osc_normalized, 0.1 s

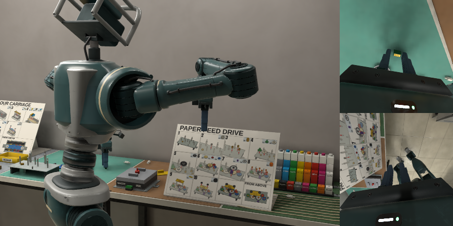R 377 -129 1115, -2 0 -100, -56 -83 1, 19. L 281 541 822, -2 0 -100, -21 -98 1, 30. Base. Camera -477 -1322 1408, 51 85 -17, 86 -51 1

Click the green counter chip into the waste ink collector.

[0.000, 0.000, 0.000, 0.000, 0.000, 0.000, 0.66, -0.001, 0.000, -0.002, 0.000, 0.000, 0.000, 0.99, 0.000, 0.000, 0.000]
